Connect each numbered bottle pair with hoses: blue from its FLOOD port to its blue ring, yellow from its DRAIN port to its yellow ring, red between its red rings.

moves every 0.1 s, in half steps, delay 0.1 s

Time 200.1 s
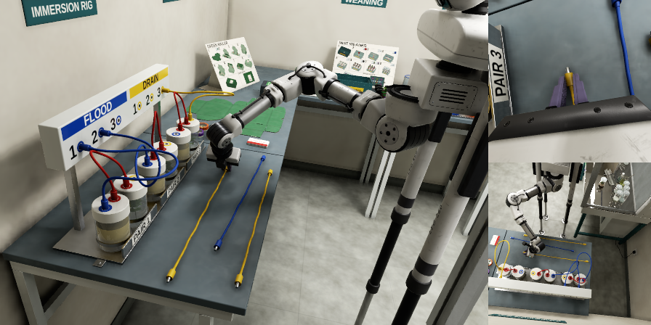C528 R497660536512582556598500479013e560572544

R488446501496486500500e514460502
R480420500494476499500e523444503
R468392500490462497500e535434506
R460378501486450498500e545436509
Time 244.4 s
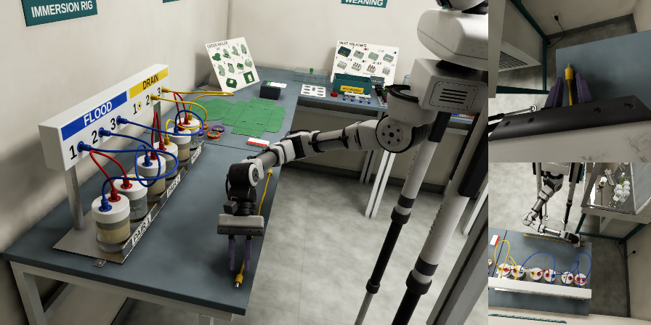C528 R510658407503575433401510508024e553627524

R501510492
Re496494500
hold
hold
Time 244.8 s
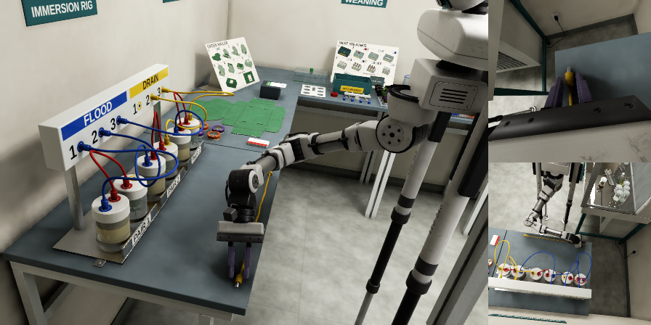C528 R510660405503574433401510508024e552627523

R500500500500498500475
hold
hold
hold
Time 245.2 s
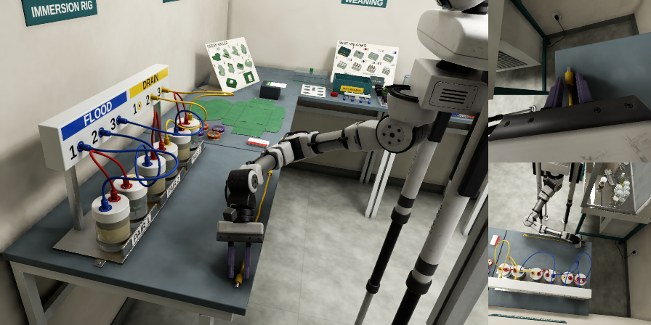C528 R510660405503575433401510507024e552627523

hold
hold
R500498500
R498490502500500502500
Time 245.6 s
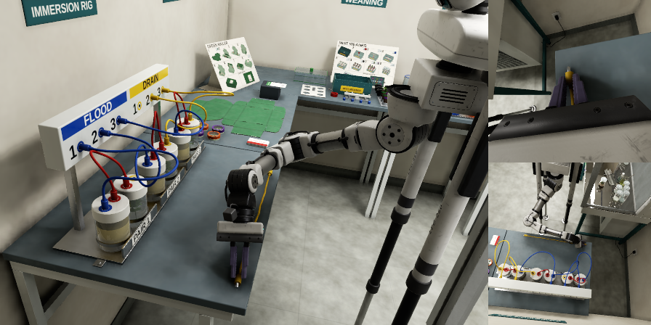C528 R510660405503575433401510507013e552627523

R496480504503500506500
R489470511510498515500
R480462518517496526500
R469456530525492541500
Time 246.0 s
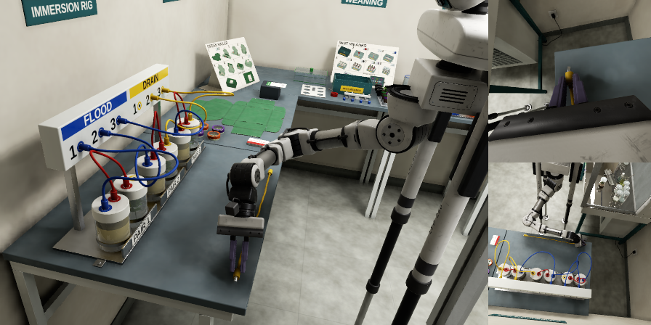C528 R509655407498578437400503506013e551624524

R460456539534490552500e472422515
R455458545543488557500e467406510
R453460550549488559500e466402502
R452460552553486558500e469402496
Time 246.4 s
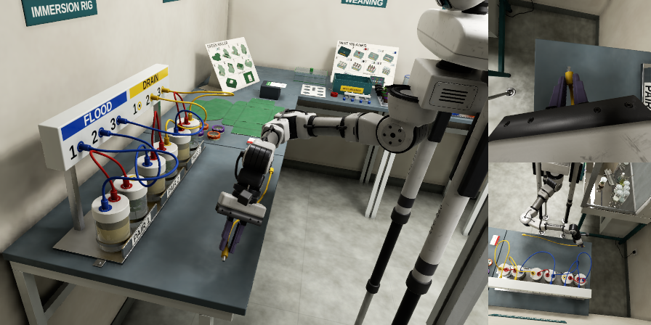C528 R500646415471586458406465494013e545608526

R452458552557486554500e470400483
R452456552562488549500e466396468
R454458552566490545500e467398460
R454456554569490540500e472402453
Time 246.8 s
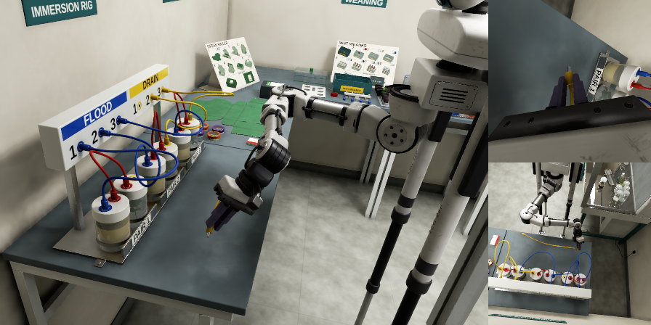C528 R490638426441580489427441464013e538587523

R456452553572492534500e475406444
R460454553571494520500e481414442
R460456551567494506500e490420449
R458460551561494489500e497432460
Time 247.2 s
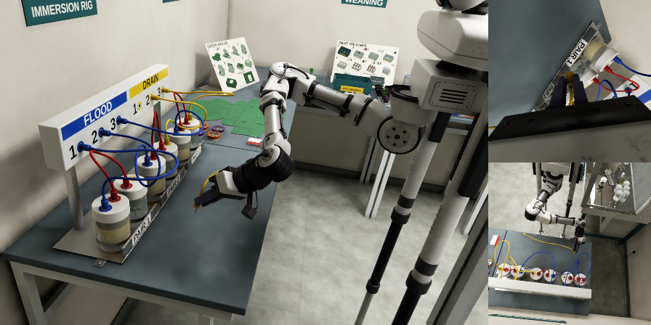C528 R481628438426563522442455433013e533568513

R455462549553496474500e503446470
R441466549540498467500e504462479
R423472547529498468500e500478484
R399476546516500480500e496492486
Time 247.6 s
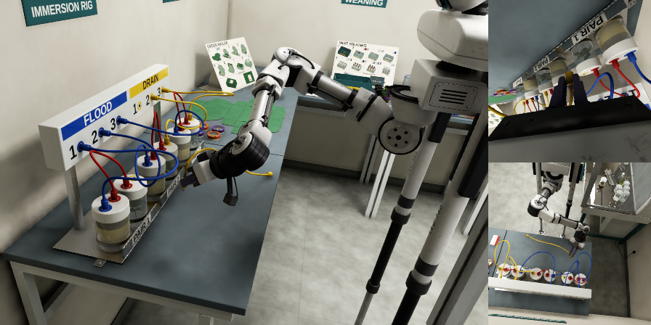C528 R470620448436565542439492421013e533556506

R384482542507500491500e490510485
R384490538e486520482
R393500533502498500500e486524482
R414510526e486526482
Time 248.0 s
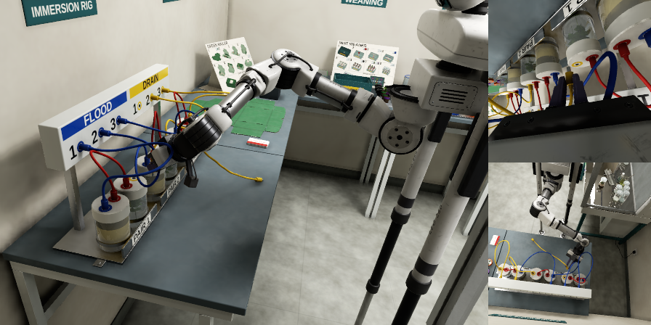C528 R446617457441567546439500421013e532557503

R436516520e486528484
R459516511e490518487
R477516507
hold
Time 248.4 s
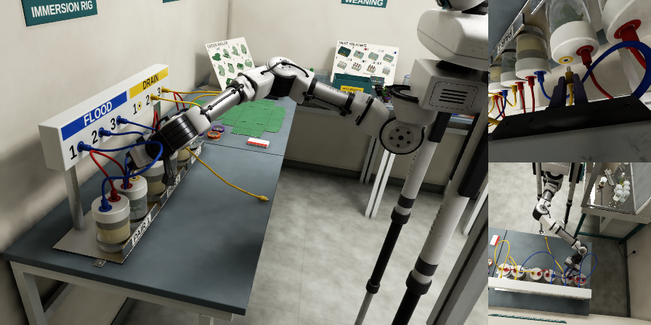C528 R434620460441566546439501421013e529561499

R496504500
hold
hold
hold
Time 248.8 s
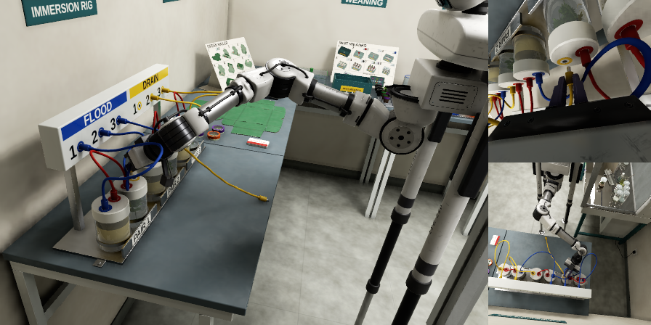C528 R434620460441566546439500420013e528562498

hold
hold
R502504502504500498500
R506504501507500495500
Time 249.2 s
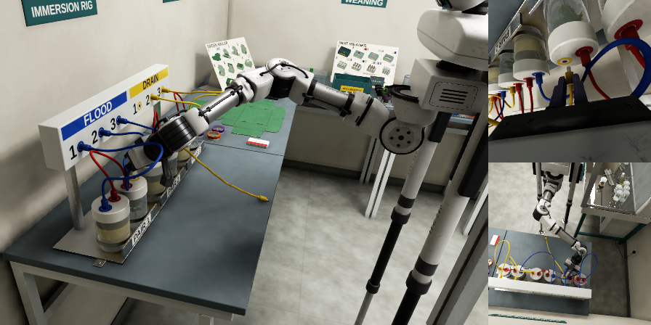C528 R434620460441566546439501420013e528562498

R506506499507500495500
R504506500506500497500
R502512502
R502514500
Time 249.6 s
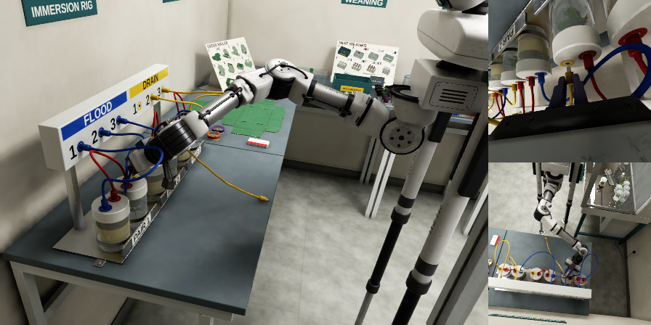C528 R435621460442565549440506421013e528562497

R500518500
R500520500
R498526500498500496500
R498536500495500493500
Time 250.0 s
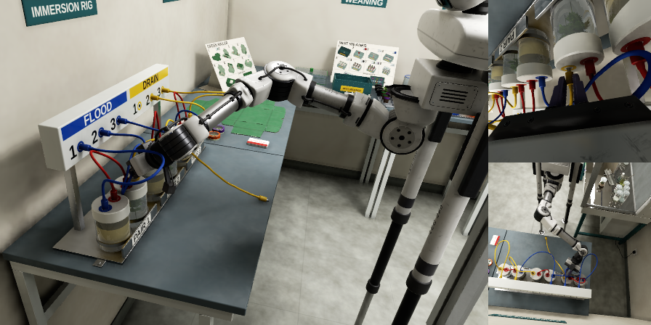C528 R435624460442565549439506421013e528564497

R498544502495502491500
R498554502493500489500e496522500
R496562502492500487500e496522498
R496562502492500487500
